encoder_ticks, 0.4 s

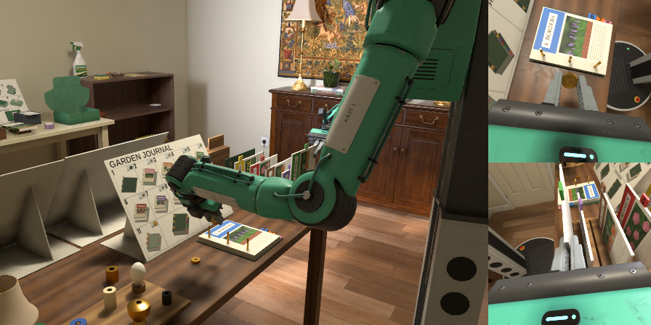R joints -37 69 -10 93 -30 54 -128, 307 -419 193, 25 86 -44, 96 -27 0, 5. L joints 16 20 -30 83 64 -80 97, 501 102 125, -14 -61 -78, -97 23 -1, 24. Torso joints 882. Base. Camera 131 1123 612, 26 -92 -29, -96 -28 3
1627,2831,1936,3110,1701,2665,591,5,2231,2280,1702,2988,2776,1134,3153,24,882,0,0,2048

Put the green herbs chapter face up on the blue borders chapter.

1406,2874,2169,3195,1845,2738,566,0,2231,2281,1702,2989,2776,1134,3154,1,881,0,0,2048
